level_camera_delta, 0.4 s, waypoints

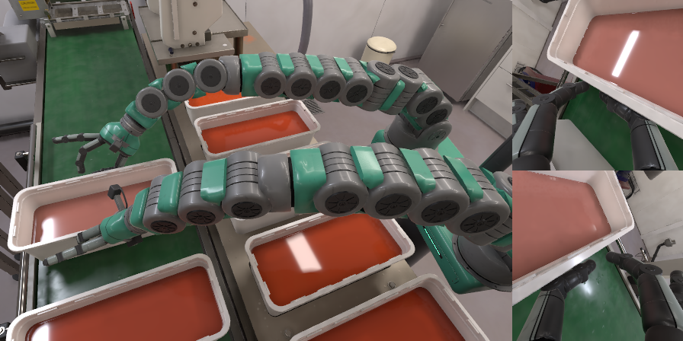R -372 606 476, -66 59 -47, -72 -68 15, 56, tips 0 -11 146, 12 20 147, -12 104 128. L -300 612 292, -74 68 2, 54 56 63, 55, tips 0 11 146, 12 -20 147, -12 -103 128. Camera 1558, 5 77 64, 100 -7 0

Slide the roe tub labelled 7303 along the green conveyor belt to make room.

R503508485500500500500t500500500i500500500m500500500 L493506511500500500500t500500500i500501500m500500500
